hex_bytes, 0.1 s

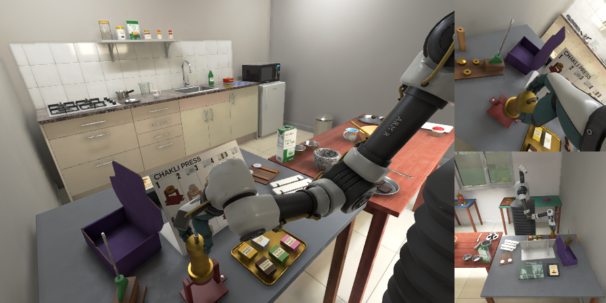R -91 408 390, 0 100 -1, -76 1 65, 48, tips 15 14 124, 24 77 125, 6 77 125, -10 43 56, -22 42 51. Base. Camera 594, -2 41 91, 100 5 0

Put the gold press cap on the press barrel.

7FA8008058017FEA1CA80800800800800800800800800800800800800800800800800800800
